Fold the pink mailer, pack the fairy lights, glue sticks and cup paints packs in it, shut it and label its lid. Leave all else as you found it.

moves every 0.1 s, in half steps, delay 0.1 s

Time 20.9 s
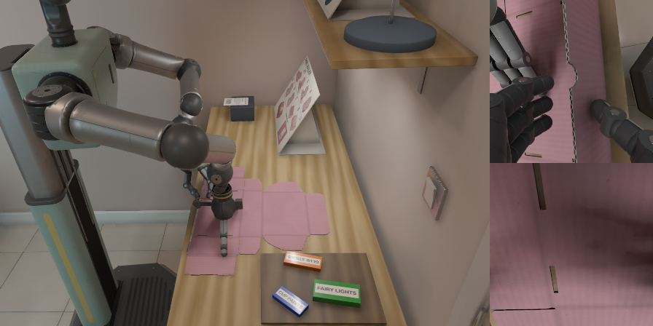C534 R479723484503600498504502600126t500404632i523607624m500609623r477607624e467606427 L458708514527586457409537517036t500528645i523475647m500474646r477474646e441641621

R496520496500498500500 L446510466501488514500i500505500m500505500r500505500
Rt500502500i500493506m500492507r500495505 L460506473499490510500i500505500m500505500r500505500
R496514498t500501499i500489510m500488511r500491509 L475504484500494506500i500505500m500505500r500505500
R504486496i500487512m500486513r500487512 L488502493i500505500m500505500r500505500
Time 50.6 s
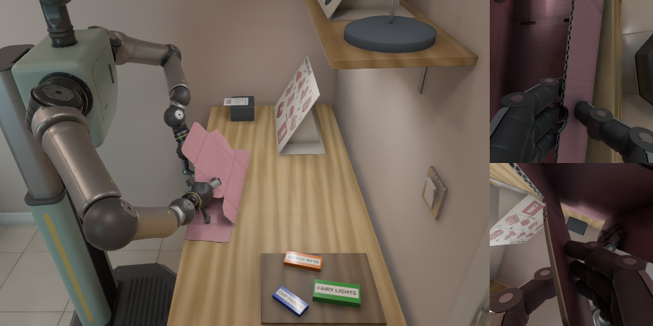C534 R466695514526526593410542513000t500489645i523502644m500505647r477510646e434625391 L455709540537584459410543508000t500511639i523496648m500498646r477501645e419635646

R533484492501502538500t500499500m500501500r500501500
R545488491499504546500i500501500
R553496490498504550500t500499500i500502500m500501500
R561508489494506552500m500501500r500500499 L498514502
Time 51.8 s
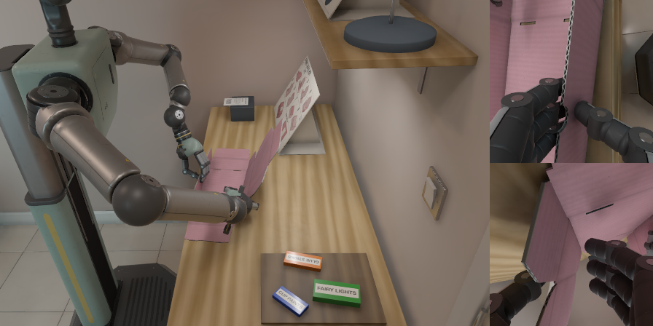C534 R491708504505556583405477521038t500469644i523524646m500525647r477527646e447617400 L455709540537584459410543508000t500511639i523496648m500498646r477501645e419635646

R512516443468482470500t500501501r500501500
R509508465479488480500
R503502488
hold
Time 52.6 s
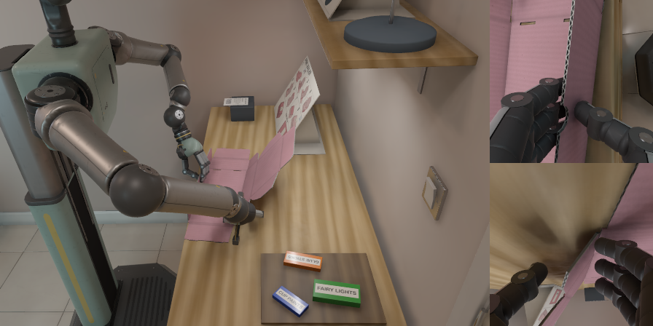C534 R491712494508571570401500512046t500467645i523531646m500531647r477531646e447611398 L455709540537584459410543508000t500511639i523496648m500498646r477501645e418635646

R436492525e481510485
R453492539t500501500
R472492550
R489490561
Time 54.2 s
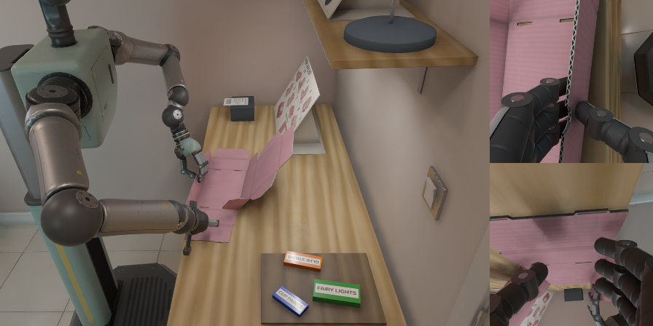C534 R457711483509571570401500513046t500467645i523531646m500531647r477531646e421612381 L454709541537584459410543508000t500511639i523497648m500498646r477500645e418635647

R479500561500496498500
R518498560499490490500
R543494547498480480500
R556490534496470472500
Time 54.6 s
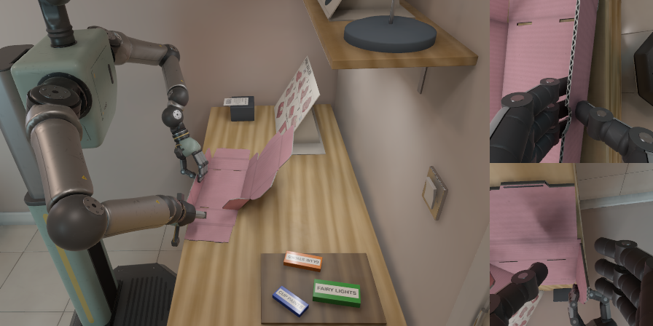C534 R451711494509571570401503510046t500467645i523531646m500531647r477531646e425616383 L454709541537584459410543508000t500511639i523497647m500498646r477500645e418635647

R558488528495462463500
R551488538495462463500
R538492551496468468500
R526496560498482480500r500498500e553506542
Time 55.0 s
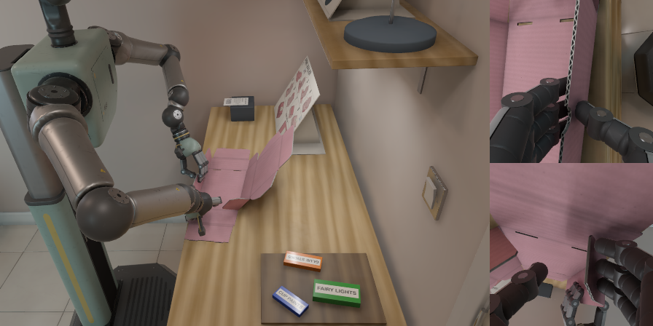C534 R462709501508571570405527484046t500467645i523531646m500531647r477532647e435617390 L454709541537584459410543508000t500511639i523497647m500498646r477500645e418635646

R515500561e551510546
R511502561r500498500e547512546
R508502559r500498500
R505500537r500498500
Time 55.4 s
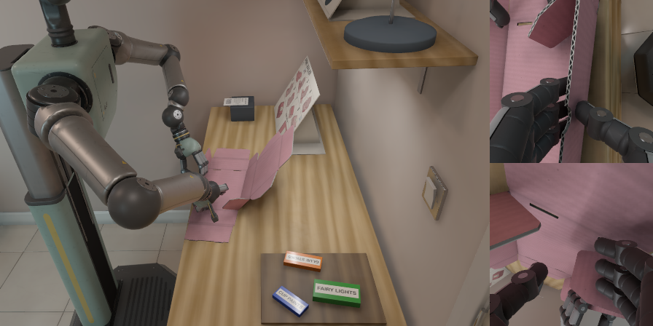C534 R466709514509571570410535476046t500467645i523531646m500531647r477531647e446619399 L454709541537584459410543508000t500511639i523497647m500498646r477500645e418635646

R499500512
hold
hold
Rr500501500
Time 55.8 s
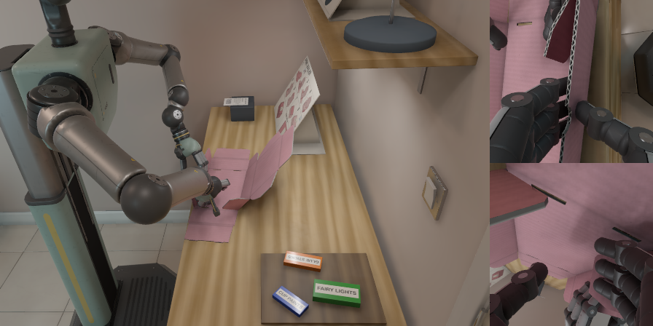C534 R467709519509571570410535476046t500467645i523531646m500531647r477529646e449620403 L454709541537584459410543508000t500511639i523497647m500498646r477500645e418635646

Rr500502500
hold
R498500498r500503500
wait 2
Rr500503501
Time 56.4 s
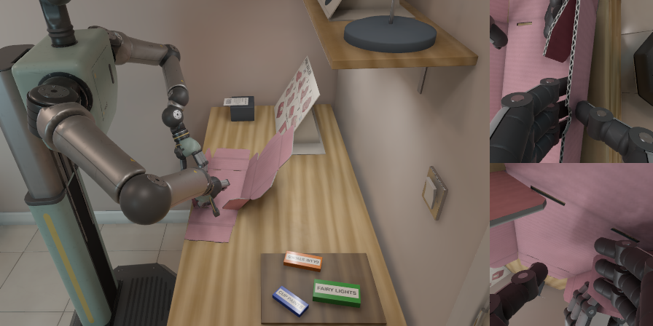C534 R467709519509571570409535476046t500467645i523531646m500531647r477530646e449620402 L454709541537584459410543508000t500511639i523497647m500498646r477500645e418635647

hold
R497498486500506506500r500503501
R493498459501516514500
R489496431501518516500r500502500
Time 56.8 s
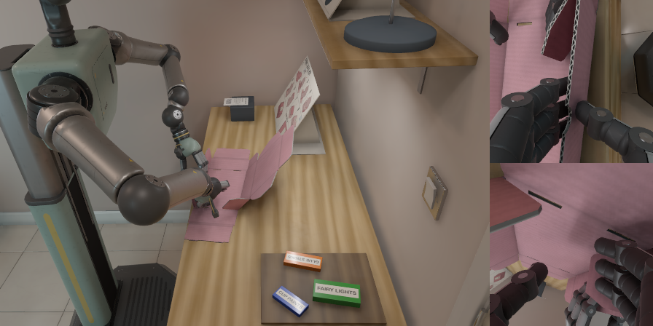C534 R467709517509571570408532479046t500467645i523531646m500531647r477531647e448620402 L454709541537584459410543508000t500511639i523497647m500498646r477500645e418635647

R485494413501512512500
R485492409500500502500r500500499
R487494409495484488500r500499499
R492496419492464471500
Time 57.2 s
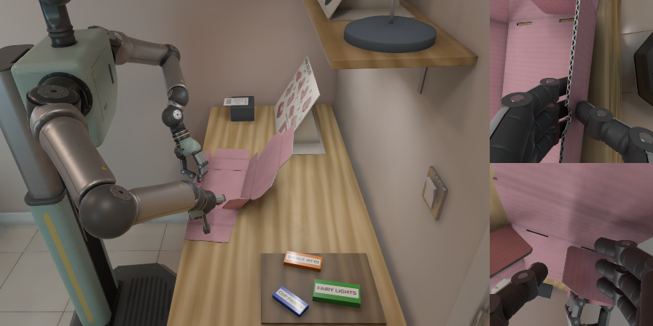C534 R464708497509572569405528483046t500467645i523531646m500531647r477532647e435616389 L454709541537584459410543508000t500511639i523497647m500498646r477500645e418635647

R499498434491446455500r500499500
R500502442488436445500e473476482
R500502448488432441500
R502500448488432441500
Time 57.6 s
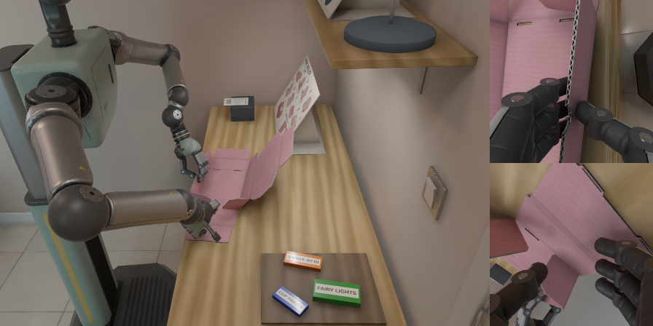C534 R464708483507574566435554447046t500467645i523531646m500531647r477531646e426610383 L454709541537584459410543508000t500511639i523497647m500498646r477500645e418635647

R502500448488432441500
R501502460489448455500
R501500482494474477500
hold
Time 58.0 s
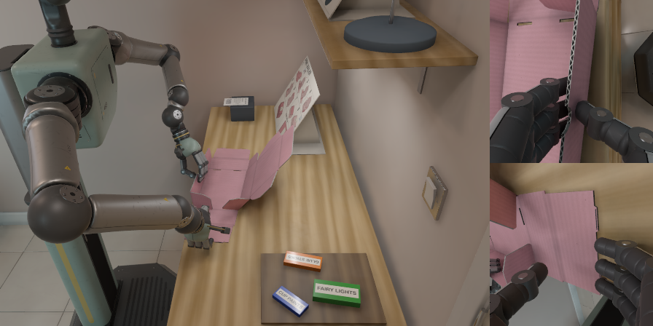C534 R464708473508577564486564425046t500467645i523531646m500531647r477531646e419608380 L454709541537584459410543508000t500511639i523497647m500498646r477500645e418635647

hold
R498500502500500500500
hold
hold
R493516508
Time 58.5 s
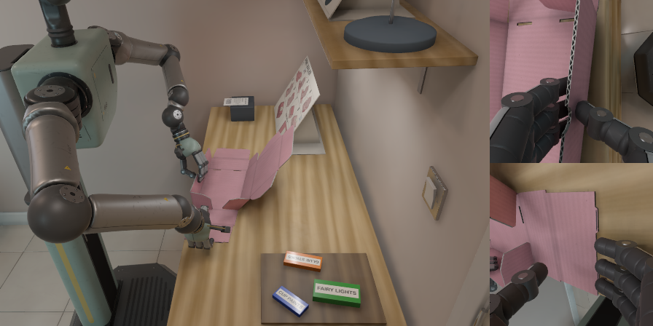C534 R464709473508577564487564424046t500467645i523531646m500531647r477531646e419608380 L454709541537584459410543508000t500511639i523497647m500498646r477500645e418635647

R491532515
R493532514
R495524508
hold
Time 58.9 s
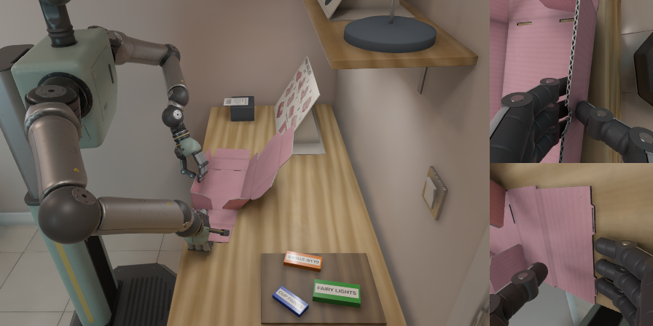C534 R463714475508577564487564424045t500467645i523530646m500530646r477531646e422610381 L454709541537584459410543508000t500511639i523497647m500498646r477500645e418635647

Ri500502501
R498506502
Ri500504502m500503501r500503501
R498506504i500505502m500504501
R503502514r500504501
R506496523i500506502m500505502
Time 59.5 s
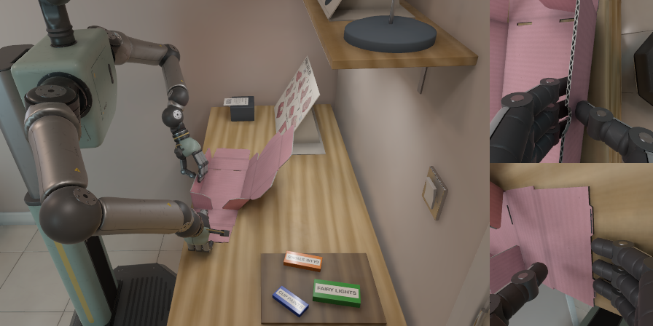C534 R463714475508577563487564424043t500467645i523528646m500529646r477529646e423610381 L454709541537584459410543508000t500511639i523497647m500498646r477500645e418635646

R506488521i500506501
R505476516i500505501m500503501r500501501
R505460518i500501500m500499500r500497501
R504446522i500498499m500497499r500493500
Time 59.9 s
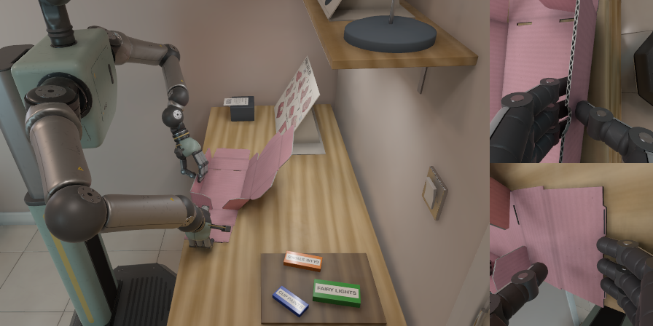C534 R464712478508577563486563424049t500467645i523534648m500535648r477538647e424610382 L454709541537584459410543508000t500511639i523497647m500498646r477500645e418635647

R505442537i500496499m500495498r500490499
R505448546i500496499m500497499r500486499
R503466536r500482498
R502488522r500477498
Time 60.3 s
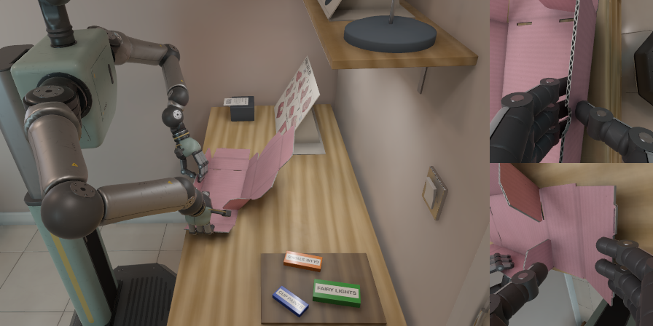C534 R464701483507578562486563423046t500467645i523532647m500531646r477546647e425607382 L454709541537584460410543508000t500511639i523497647m500498646r477500645e418635647

Rr500477497
Rr500481498
hold
Rr500496501
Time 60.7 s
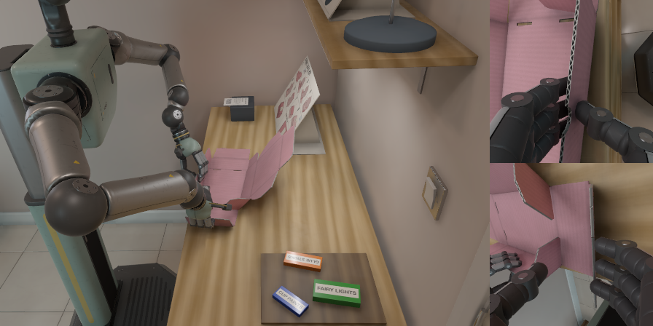C534 R465699485507577563487563424046t500467645i523531647m500531646r477523644e426607382 L454709541537584459410543508000t500511639i523497647m500498646r477500645e418635647

Rr500508502
R503504486r500511502
R510510453 L502514502
R521526435r500507501
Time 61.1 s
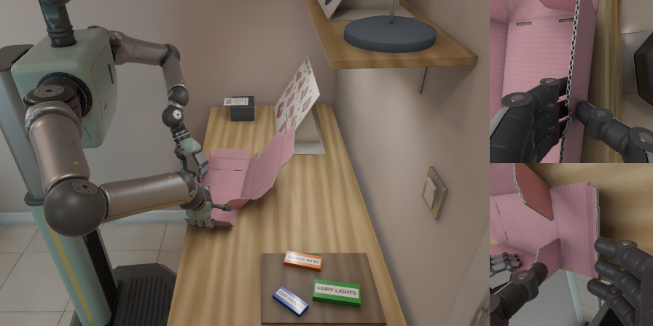C534 R465700484508577563486564424046t500467645i523531646m500532647r477525646e425607382 L454709541537584459410543508000t500511639i523497647m500498646r477500645e418635647

R528544444
R531554464r500502500
R527550484e533512517 L500516502
R519536508
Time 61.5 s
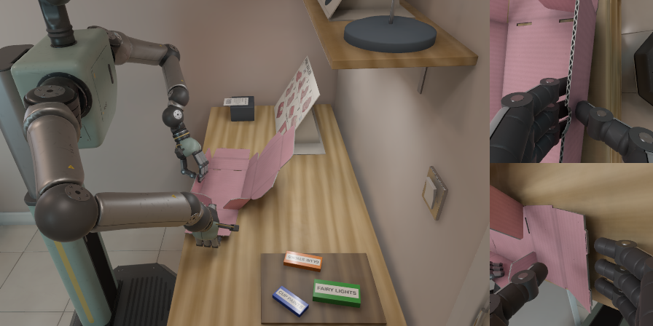C534 R471709472508577564487564424046t500467645i523531647m500531647r477531647e423609381 L454709541537584459410543508000t500511639i523496647m500498646r477500645e418635647

R514518531
R508504547
R506498555
R505484544
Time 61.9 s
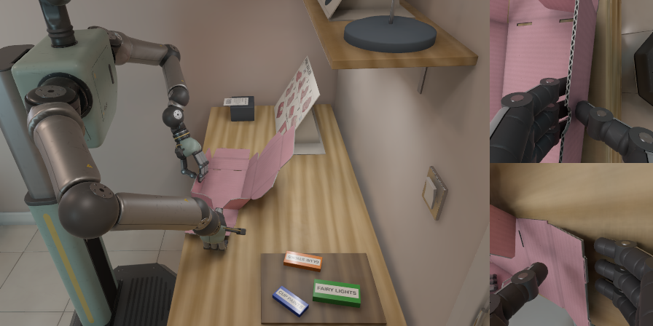C534 R474714478508577564487564425046t500467645i523531647m500531647r477531646e430611385 L454709541537584459410543508000t500511639i523496647m500498646r477500645e418635647

R502460528
R501458512
R500476504r500499500
hold
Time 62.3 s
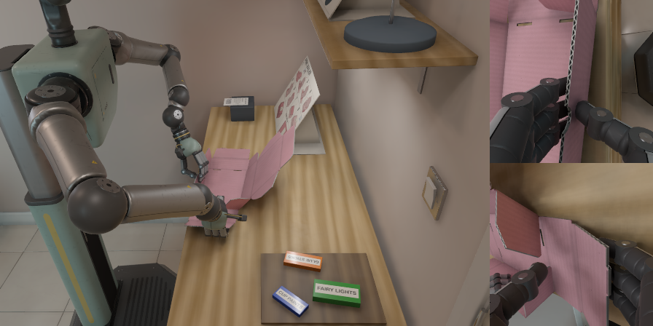C534 R475707484508577564487564424046t500467645i523531647m500531647r477532646e432610386 L454709541537584459410543508000t500511639i523496647m500498646r477500645e418635646

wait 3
Rr500498500
hold
R500498502
hold
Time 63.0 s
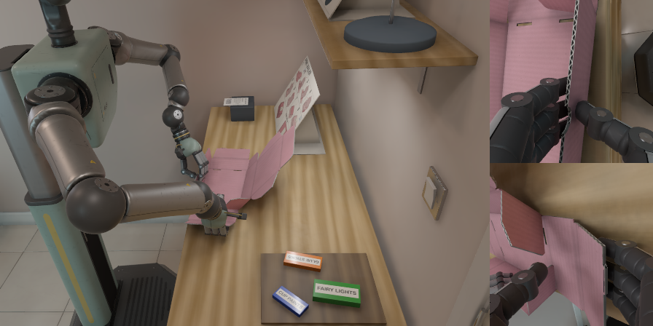C534 R475707484508577564487564424046t500467645i523531647m500531647r477531647e432610386 L454709541537584459410543508000t500511639i523496647m500498646r477500645e418635646

hold
hold
R517482509504526522500t500497500i500504500m500504500r500502500
R533466519511554545500t500493500i500507500m500507500r500507500 L502516500
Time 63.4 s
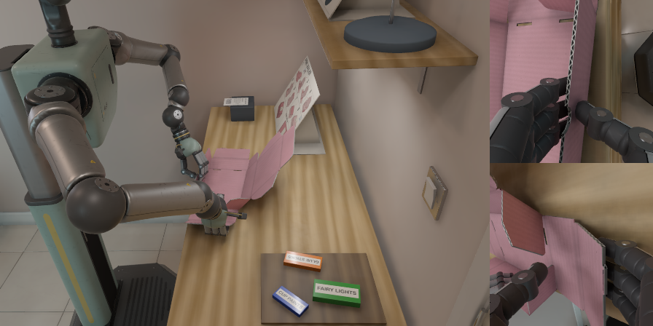C534 R475707485508577564484564425046t500467645i523531647m500531647r477531647e433609387 L454709541537584459410543508000t500511639i523496647m500498646r477500645e418635647

R538460523512564555500t500490500i500511500m500510500r500512500e519490511
R539464521512564557500t500488500i500512500m500511500r500514500
R537474519511560565500t500487500i500512500m500512500r500514499
R529490514512552573500t500487500i500512500m500512500r500514499
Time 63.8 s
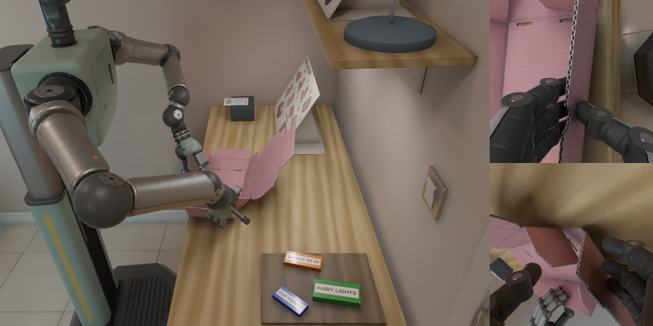C534 R483699489507574567435554447063t500459645i523540647m500540647r477546647e436608388 L454709541537584459410543508000t500511639i523496647m500498646r477500645e418635646

R521506510514544579500
R518514505516538581500
R514518503516536581500r500501500
R514520505516532577500r500497500
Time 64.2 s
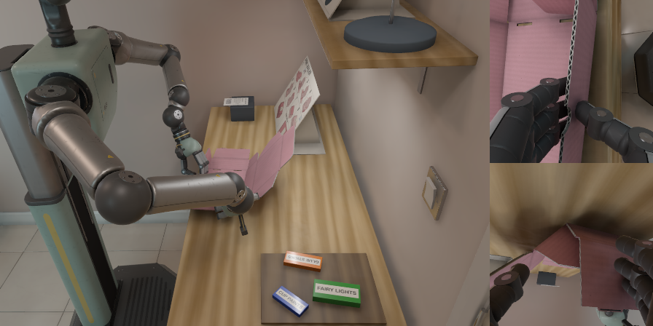C534 R488699491489566575403508478085t500448645i523551647m500551647r477560646e443613395 L454709541537584459410543508000t500511639i523496647m500498646r477500645e418635646

R511520519515522565500r500495500
R511518535514512553500r500493501
R511514545511504541500r500493501
R508514549510498531500r500492501
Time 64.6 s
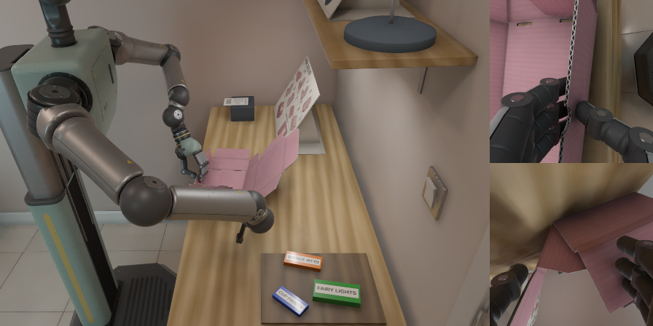C534 R490703495473547584409460492087t500447645i523552647m500551647r477559645e450623404 L454709541537584459410543508000t500511639i523496648m500498646r477500645e418635646

R504508548509496517500r500492501
R497502544508496507500r500492501
R480498529512502505500r500492501
R465494513516508505500
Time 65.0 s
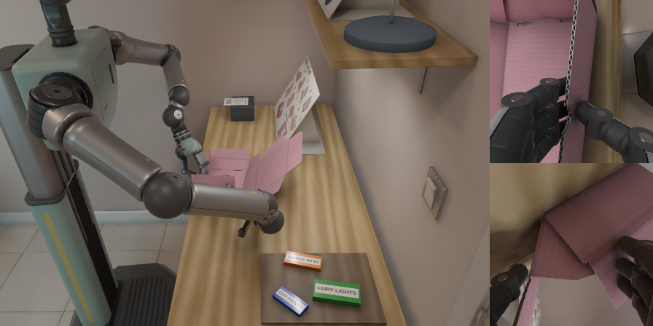C534 R491705505464536586416447487087t500446645i523552647m500552647r477554646e456629416 L454709541537584459410543508000t500511639i523496648m500498646r477500645e418635646

R460494505516514505500
R463494505516520505500
R467496508512522507500r500501500
R471496510510522507500t500502500
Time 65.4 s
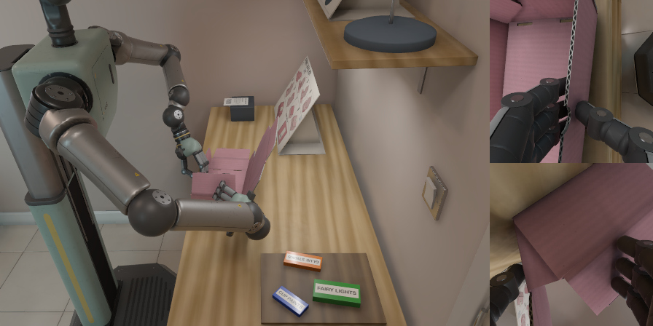C534 R484703507471524593417445489089t500445645i523552647m500552647r477548647e446636408 L454709541537584459410543508000t500511639i523496648m500498646r477500645e418635646

R481496507506514504500r500502500
R492498503502506502500t500503500r500502500
Rt500503500r500503500
Rt500504500
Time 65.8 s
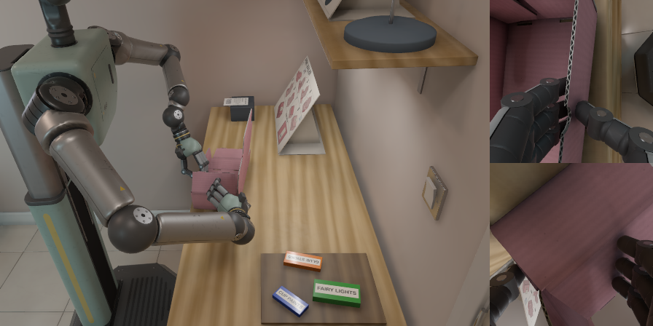C534 R480702508481519596418442495089t500445645i523552647m500552647r477549647e439640402 L454709541537584459410543508000t500511639i523496648m500498646r477500645e418635646

R496500502500502500500
R493500508496512506500
R491498515491522509500
R489502517488528503500t500504501e464500471
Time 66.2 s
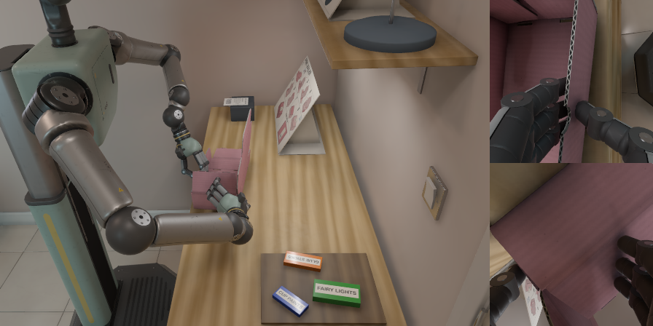C534 R481702509484519597419441499088t500446645i523552647m500552647r477551647e437640401 L454709541537584459410543508000t500511639i523496648m500498646r477501645e418635646

R489508517484526493500
R489512517477516488500
R489514515469508488500i500496501
R489516515465502487500i500495501
